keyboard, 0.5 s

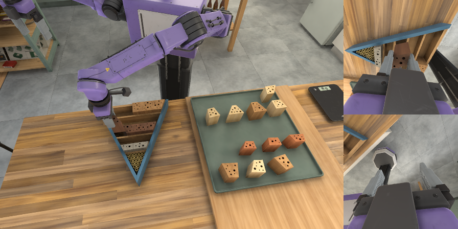R -523 436 674, 0 100 0, -96 0 30, 94. L -236 625 399, 0 100 0, -15 0 99, 38. Base. Camera 787, 0 83 56, 100 0 0

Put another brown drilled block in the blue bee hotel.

L> f15 w1 x37
